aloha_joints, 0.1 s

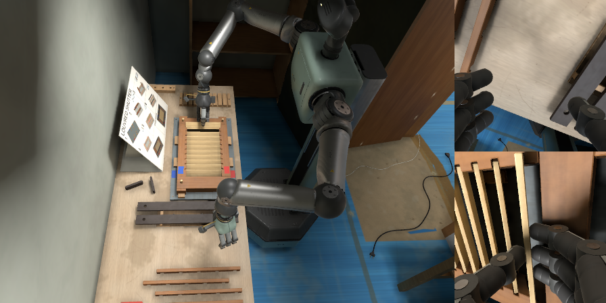R joints 89 42 -115 102 -41 8 -120, 507 -101 63, 0 46 -89, 0 -89 -46, 3, tips 0 -13 145, 23 8 147, 0 8 147, -23 8 147. L joints 106 76 -115 97 -80 3 -138, 454 505 135, 0 -1 -100, 36 -93 1, 72, tips 0 46 145, 23 -44 147, 0 -44 146, -23 -44 147. Torso joints 770. Base. Camera 565 969 1289, -11 -58 -81, -99 7 9
[1.850, 1.332, -2.011, 1.696, -1.394, 0.050, -2.416, 0.57, 0.000, 0.046, 0.145, 0.023, -0.044, 0.147, 0.000, -0.044, 0.146, -0.023, -0.044, 0.147, 1.560, 0.739, -2.008, 1.788, -0.721, 0.148, -2.100, 0.02, 0.000, -0.013, 0.145, 0.023, 0.008, 0.147, 0.000, 0.008, 0.147, -0.023, 0.008, 0.147, 0.770, 0.000, 0.000, 0.000]

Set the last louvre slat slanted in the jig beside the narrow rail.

[1.851, 1.333, -2.011, 1.696, -1.394, 0.049, -2.416, 0.57, 0.000, 0.047, 0.145, 0.023, -0.045, 0.147, 0.000, -0.044, 0.147, -0.023, -0.045, 0.147, 1.560, 0.740, -2.008, 1.788, -0.721, 0.148, -2.101, 0.02, 0.000, -0.013, 0.144, 0.023, 0.008, 0.147, 0.000, 0.008, 0.146, -0.023, 0.008, 0.147, 0.770, 0.000, 0.000, 0.000]
